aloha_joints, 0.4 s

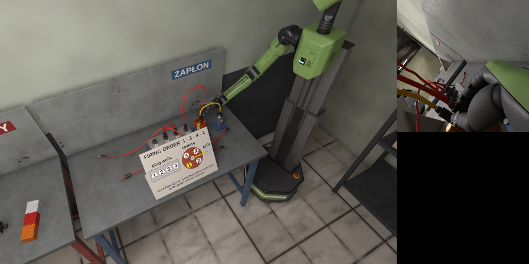R joints 6 25 42 37 113, 538 -390 146, 84 54 -7, 54 -84 -1, 7, tips 19 36 124, 20 58 125, 6 59 125, -10 44 55. Torso joints 937. Base. Camera 1348 534 1348, -43 -51 -75, -76 65 -1
[0.101, 0.433, 0.735, 0.651, 1.968, 0.08, 0.019, 0.036, 0.124, 0.020, 0.058, 0.125, 0.006, 0.059, 0.125, -0.010, 0.044, 0.055, 0.937, 0.000, 0.000, 0.000]

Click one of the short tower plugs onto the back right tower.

[0.107, 0.428, 0.701, 0.658, 1.963, 0.00, 0.020, 0.072, 0.105, 0.020, 0.039, 0.117, 0.005, 0.041, 0.115, -0.010, 0.043, 0.056, 0.937, 0.000, 0.000, 0.000]
